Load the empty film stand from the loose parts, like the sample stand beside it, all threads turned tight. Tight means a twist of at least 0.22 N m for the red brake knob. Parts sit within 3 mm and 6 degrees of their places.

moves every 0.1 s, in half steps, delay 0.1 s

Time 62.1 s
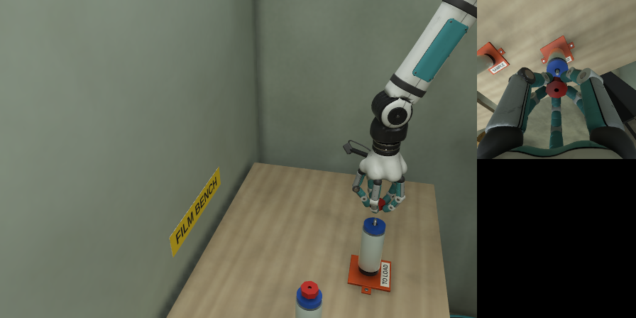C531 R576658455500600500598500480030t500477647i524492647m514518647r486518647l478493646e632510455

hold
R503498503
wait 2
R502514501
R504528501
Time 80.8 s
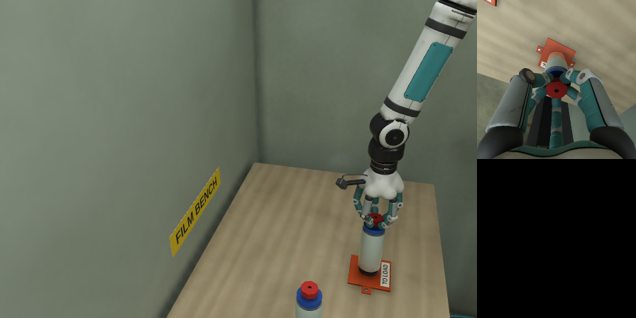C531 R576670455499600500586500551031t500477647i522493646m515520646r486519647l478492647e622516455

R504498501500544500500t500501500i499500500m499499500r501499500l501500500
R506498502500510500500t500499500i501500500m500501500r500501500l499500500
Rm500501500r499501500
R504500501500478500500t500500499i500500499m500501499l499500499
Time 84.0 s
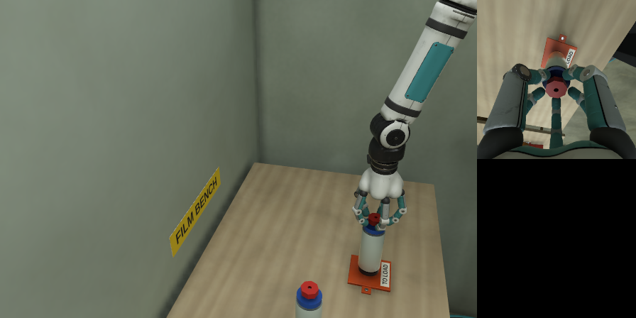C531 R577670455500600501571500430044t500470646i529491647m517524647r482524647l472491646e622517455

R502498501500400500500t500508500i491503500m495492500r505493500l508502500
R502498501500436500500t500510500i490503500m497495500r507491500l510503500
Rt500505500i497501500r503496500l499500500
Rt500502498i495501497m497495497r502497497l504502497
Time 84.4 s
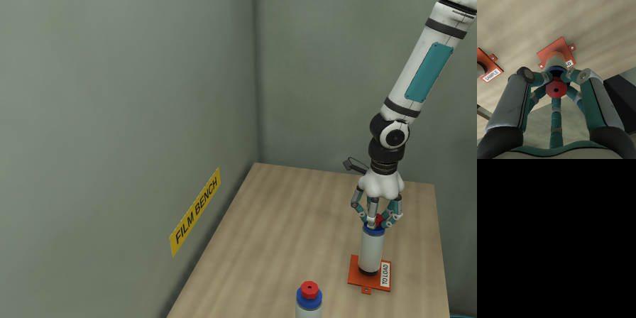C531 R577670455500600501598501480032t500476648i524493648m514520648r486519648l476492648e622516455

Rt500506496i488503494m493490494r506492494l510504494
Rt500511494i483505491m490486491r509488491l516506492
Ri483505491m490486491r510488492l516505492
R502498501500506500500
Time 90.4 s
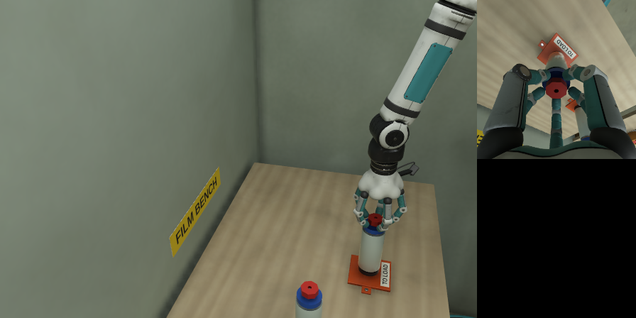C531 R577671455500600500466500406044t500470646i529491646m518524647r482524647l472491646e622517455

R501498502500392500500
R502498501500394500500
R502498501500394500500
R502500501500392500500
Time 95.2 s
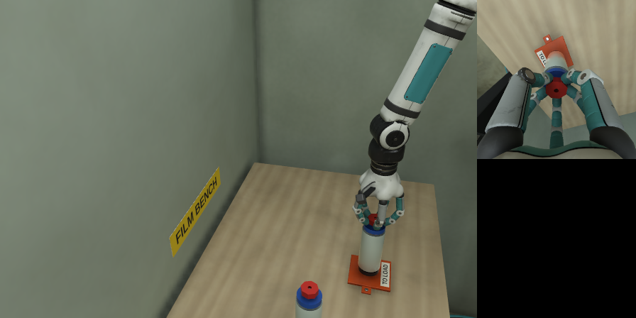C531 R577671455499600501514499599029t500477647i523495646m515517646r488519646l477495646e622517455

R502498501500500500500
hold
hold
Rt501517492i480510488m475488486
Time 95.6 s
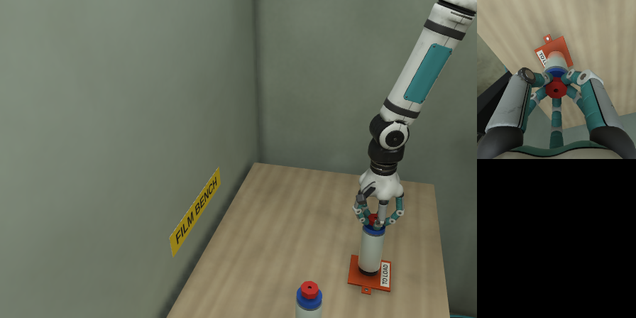C531 R576671455500600501512499599029t500477647i523495646m514517646r487518646l477494646e622517455

Rt501514493i483508490m479490488r507481490l523494489
Rt500506497i493504496m492495496r503492496l509499496
R504498499500506500500t500500499i500501500m501500500r500500501l501500500
Rt500499500i501500500m500501500r499500500l500499500
Rm499501500r499500500l500499500
Rt500499500i500500499m499501499r499500499l499498500
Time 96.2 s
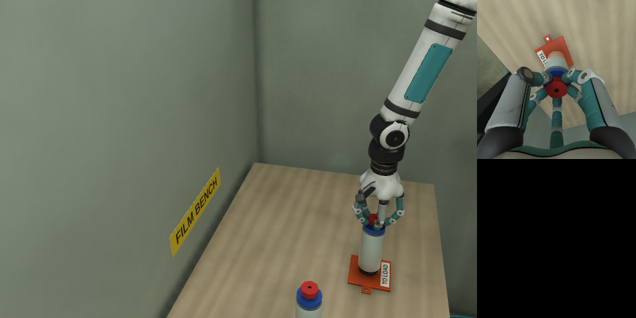C531 R577671455500600501515499599034t500475647i525494647m517518647r486521647l476495647e622517455

Rt500498499i501500499m499502499r498501499l498498499
Rt500494499i505498499m502506499r496505499l494496499
Rt500492500i509496500m504511500r494507500l492495500
Rt500492500i508496500m504510499r494507500
Ri505497500m502506500
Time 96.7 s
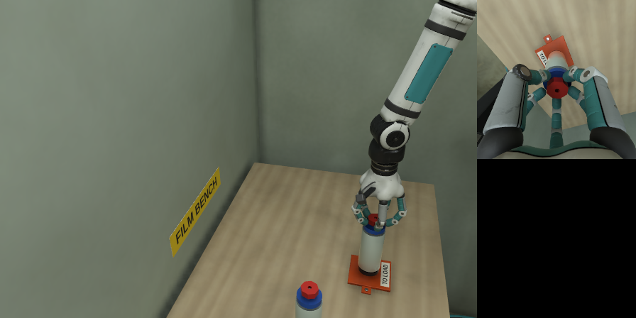C531 R577671455500600501515499599047t500468646i531492646m519525646r482525646l470491646e622517455

Rt500498500i501498500m501502500r498502500
R501492502
R501478502
R501458502
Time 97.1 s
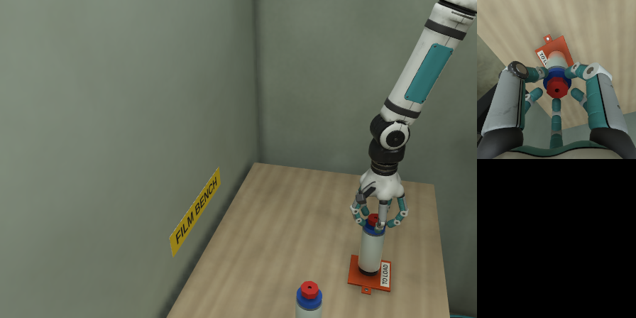C531 R577670455500600501515499599055t500465646i533489646m521529646r479528646l467489647e623516455

R504434501
R504418501
R502416501
R501428502
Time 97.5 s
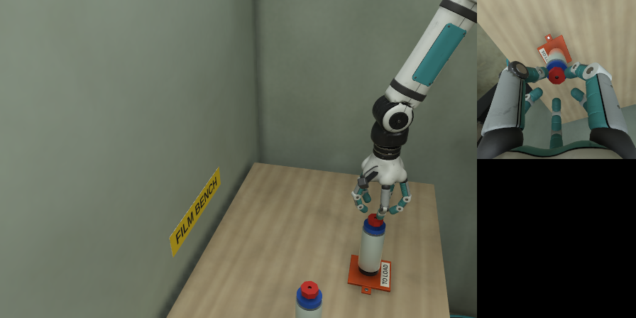C531 R577656455499600501515499599055t500465646i533489646m521529646r479528646l467489647e636508455

R501448502
R499468502
hold
hold
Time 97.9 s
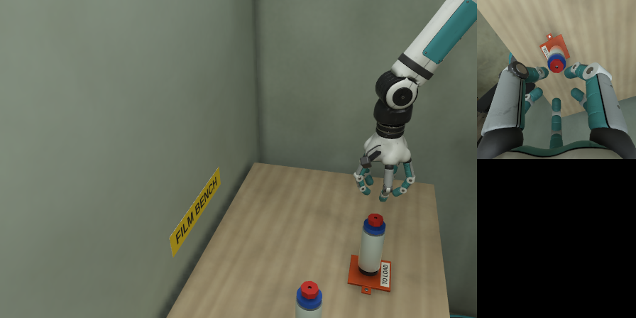C531 R577646455499600501515499599055t500465646i533489646m521529646r479528646l467489647e643505455

hold
hold
hold
hold
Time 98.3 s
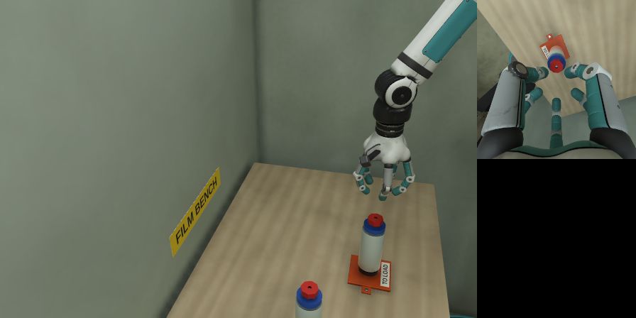C531 R577646455500600501515499599055t500465646i533489646m521529646r479528646l467489647e642505455

hold
hold
hold
hold
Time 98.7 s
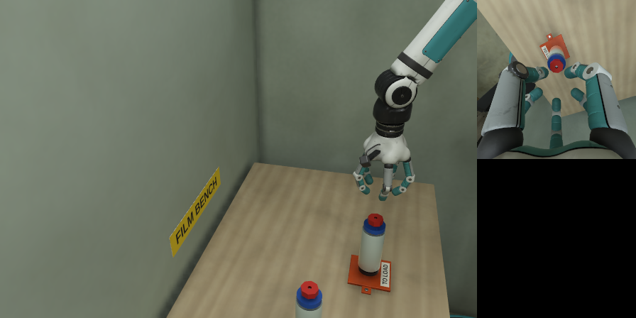C531 R577646455500600501515499599055t500465646i533489646m521529646r479528646l467489647e642505455

hold
hold
hold
hold
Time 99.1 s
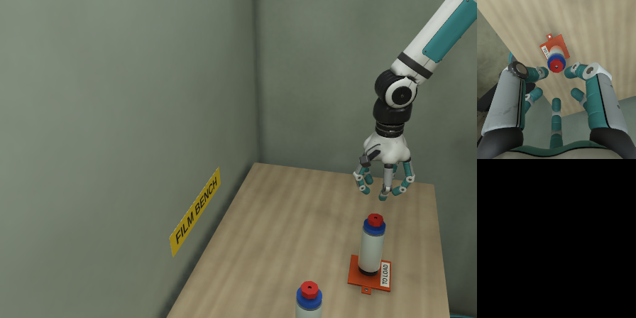C531 R577646455500600501515499599055t500465646i533489646m521529646r479528646l467489647e642505455

done
